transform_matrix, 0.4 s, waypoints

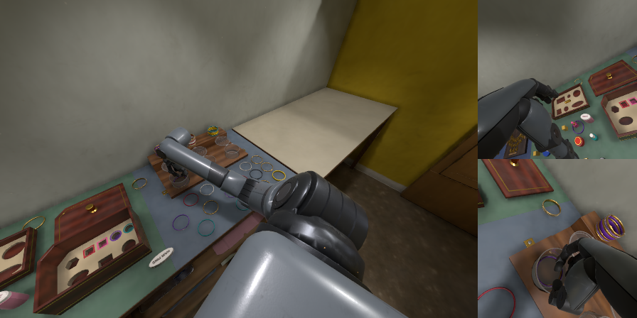R 610 -309 56, -31 -3 -95, 94 13 -31, 5, tips 17 31 107, 25 61 109, 6 44 75, -13 40 66. L 537 274 383, 0 0 -100, -100 0 0, 96, tips 17 13 122, 29 -106 123, 6 -107 125, -18 -107 121. Base. Head -54 43. Camera 99 -67 630, 43 -59 -68, -81 -59 0
right matrix: -0.137 0.941 -0.310 0.610 0.991 0.134 -0.029 -0.309 0.014 -0.311 -0.950 0.056; gripper: 0.005; thumb: 0.017 0.031 0.107; index: 0.025 0.061 0.109; middle: 0.006 0.044 0.075; ring: -0.013 0.040 0.066
left matrix: 0.000 -1.000 0.000 0.537 -1.000 0.000 0.000 0.274 0.000 0.000 -1.000 0.383; gripper: 0.096; thumb: 0.017 0.013 0.122; index: 0.029 -0.106 0.123; middle: 0.006 -0.107 0.125; ring: -0.018 -0.107 0.121
base: 0.000 0.000 0.000
head: -0.942 0.752

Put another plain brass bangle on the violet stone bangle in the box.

right matrix: -0.154 0.942 -0.299 0.594 0.988 0.153 -0.027 -0.310 0.020 -0.300 -0.954 0.075; gripper: 0.004; ring: -0.013 0.041 0.066
